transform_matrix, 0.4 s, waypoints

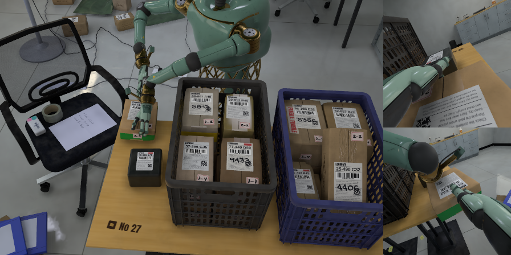R 352 -80 85, -26 81 -53, 97 19 -17, 25, tips 47 88 62, 22 120 81, 1 130 84. L 538 53 49, 44 2 -90, -40 -89 -22, 0, tips 54 -80 67, 19 -67 88, 4 -70 93. Camera 1054 954 1160, -45 -51 -73, -75 66 0
right matrix: 0.039 0.966 -0.255 0.352 0.557 0.191 0.808 -0.080 0.829 -0.174 -0.531 0.085; gripper: 0.025; thumb: 0.047 0.088 0.062; index: 0.022 0.120 0.081; middle: 0.001 0.130 0.084
left matrix: 0.806 -0.402 0.435 0.538 -0.456 -0.890 0.023 0.053 0.378 -0.217 -0.900 0.049; gripper: 0.000; thumb: 0.054 -0.080 0.067; index: 0.019 -0.067 0.088; middle: 0.004 -0.070 0.093

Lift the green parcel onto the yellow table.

right matrix: 0.013 0.962 -0.272 0.351 0.557 0.219 0.801 -0.076 0.830 -0.162 -0.533 0.070; gripper: 0.024; index: 0.022 0.121 0.082; middle: 0.014 0.128 0.086
left matrix: 0.804 -0.404 0.436 0.535 -0.459 -0.888 0.023 0.048 0.378 -0.219 -0.900 0.033; thumb: 0.055 -0.080 0.067; index: 0.019 -0.060 0.085; middle: 0.004 -0.068 0.093
